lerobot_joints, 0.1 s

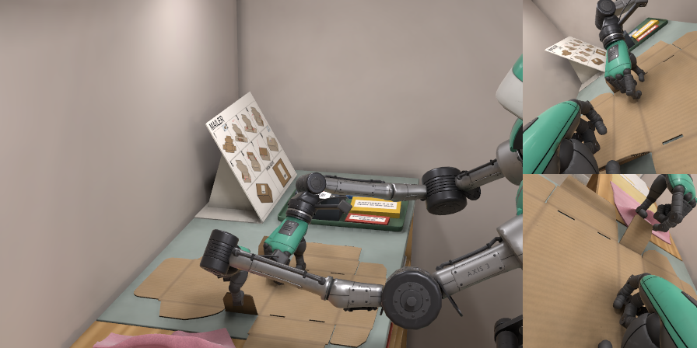R joints 62 23 -45 74 70 -71 -40, 605 -55 -2, 2 0 -100, 34 94 1, 26, tips 16 18 106, 16 75 107, 6 43 74, -10 40 66, -21 39 60. L joints 67 15 -14 50 74 -89 -74, 655 136 60, 6 -31 -95, -16 94 -31, 22, tips 17 -23 104, 16 -76 108, 6 -44 74, -10 -40 66, -22 -39 59. Torso joints 177. Base. Camera 240 1416 736, 26 -91 -31, -96 -27 -1
{"right_j1.pos": 62.4, "right_j2.pos": 22.8, "right_j3.pos": -45.2, "right_j4.pos": 74.1, "right_j5.pos": 70.1, "right_j6.pos": -71.2, "right_j7.pos": -39.8, "right_grip.pos": 27, "right_thumb_x.pos": 15.8, "right_thumb_y.pos": 18.3, "right_thumb_z.pos": 106.1, "right_index_x.pos": 16.3, "right_index_y.pos": 75.5, "right_index_z.pos": 107.0, "right_middle_x.pos": 6.0, "right_middle_y.pos": 43.5, "right_middle_z.pos": 74.5, "right_ring_x.pos": -10.0, "right_ring_y.pos": 40.2, "right_ring_z.pos": 65.9, "right_little_x.pos": -21.4, "right_little_y.pos": 39.0, "right_little_z.pos": 59.7, "left_j1.pos": 66.6, "left_j2.pos": 14.7, "left_j3.pos": -13.7, "left_j4.pos": 49.9, "left_j5.pos": 73.8, "left_j6.pos": -88.6, "left_j7.pos": -73.8, "left_grip.pos": 22, "left_thumb_x.pos": 17.2, "left_thumb_y.pos": -23.4, "left_thumb_z.pos": 103.6, "left_index_x.pos": 16.3, "left_index_y.pos": -76.1, "left_index_z.pos": 107.9, "left_middle_x.pos": 6.2, "left_middle_y.pos": -43.8, "left_middle_z.pos": 74.4, "left_ring_x.pos": -9.7, "left_ring_y.pos": -40.3, "left_ring_z.pos": 66.0, "left_little_x.pos": -21.7, "left_little_y.pos": -39.3, "left_little_z.pos": 59.5, "t1.pos": 177.4, "forward.pos": 0.0, "left.pos": 0.0, "turn_left.pos": 0.0}

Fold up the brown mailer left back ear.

{"right_j1.pos": 62.0, "right_j2.pos": 22.1, "right_j3.pos": -45.8, "right_j4.pos": 72.2, "right_j5.pos": 69.9, "right_j6.pos": -70.7, "right_j7.pos": -40.9, "right_grip.pos": 30, "right_thumb_x.pos": 17.9, "right_thumb_y.pos": 17.6, "right_thumb_z.pos": 106.4, "right_index_x.pos": 15.4, "right_index_y.pos": 79.7, "right_index_z.pos": 110.1, "right_middle_x.pos": 6.0, "right_middle_y.pos": 43.3, "right_middle_z.pos": 74.9, "right_ring_x.pos": -10.0, "right_ring_y.pos": 40.2, "right_ring_z.pos": 65.8, "right_little_x.pos": -21.0, "right_little_y.pos": 38.9, "right_little_z.pos": 60.5, "left_j1.pos": 67.0, "left_j2.pos": 12.7, "left_j3.pos": -14.5, "left_j4.pos": 49.2, "left_j5.pos": 73.0, "left_j6.pos": -87.1, "left_j7.pos": -72.9, "left_grip.pos": 25, "left_thumb_x.pos": 17.2, "left_thumb_y.pos": -20.7, "left_thumb_z.pos": 104.9, "left_index_x.pos": 16.4, "left_index_y.pos": -75.9, "left_index_z.pos": 107.9, "left_middle_x.pos": 6.2, "left_middle_y.pos": -43.9, "left_middle_z.pos": 73.9, "left_ring_x.pos": -9.7, "left_ring_y.pos": -40.3, "left_ring_z.pos": 66.0, "left_little_x.pos": -21.6, "left_little_y.pos": -39.3, "left_little_z.pos": 59.6, "t1.pos": 176.1, "forward.pos": 0.0, "left.pos": 0.1, "turn_left.pos": 0.0}
